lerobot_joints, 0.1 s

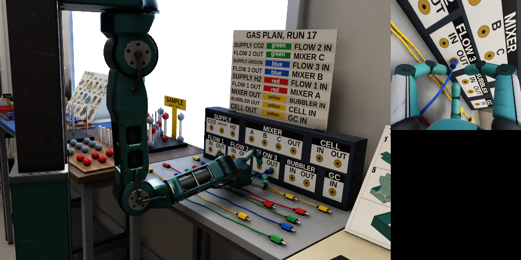R joints -8 -5 109 50 -63 11, 534 174 56, 93 36 -11, 35 -75 56, 38, tips 0 -28 136, 23 14 136, -24 14 136. Torso joints 656. Base. Camera -50 -882 456, 31 93 -22, 95 -31 3
{"j1.pos": -8.2, "j2.pos": -4.9, "j3.pos": 109.5, "j4.pos": 49.7, "j5.pos": -62.9, "j6.pos": 10.7, "grip.pos": 26, "thumb_x.pos": 0.0, "thumb_y.pos": -28.3, "thumb_z.pos": 136.2, "index_x.pos": 23.4, "index_y.pos": 13.5, "index_z.pos": 135.9, "middle_x.pos": -23.7, "middle_y.pos": 13.7, "middle_z.pos": 136.1, "t1.pos": 656.1, "forward.pos": 0.0, "left.pos": 0.0, "turn_left.pos": 0.0}

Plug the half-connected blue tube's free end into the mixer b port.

{"j1.pos": -7.7, "j2.pos": -7.1, "j3.pos": 116.3, "j4.pos": 48.1, "j5.pos": -67.4, "j6.pos": 14.5, "grip.pos": 26, "thumb_x.pos": 0.0, "thumb_y.pos": -28.6, "thumb_z.pos": 136.3, "index_x.pos": 23.7, "index_y.pos": 13.4, "index_z.pos": 135.9, "middle_x.pos": -23.6, "middle_y.pos": 14.3, "middle_z.pos": 136.0, "t1.pos": 656.1, "forward.pos": 0.1, "left.pos": 0.0, "turn_left.pos": 0.0}
